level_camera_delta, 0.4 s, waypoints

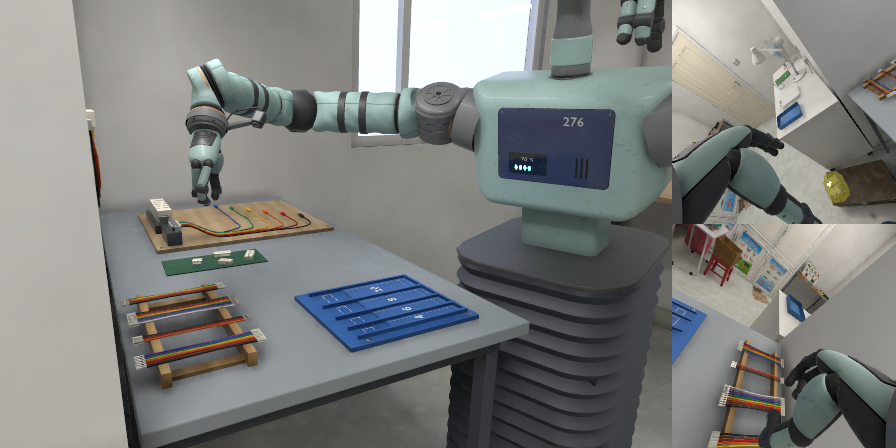R -194 161 730, 1 100 0, -4 0 -100, 21, tips 14 15 91, 14 61 91, 5 37 62. L 290 -55 485, 0 100 0, 68 0 74, 81, tips 13 10 103, 18 -89 104, 3 -90 105. Base. Camera 330, 0 25 97, 100 0 0

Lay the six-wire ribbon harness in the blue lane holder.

R446584495500462501494t500505499i501494499m500500499 L499500500500500499500 B500500500
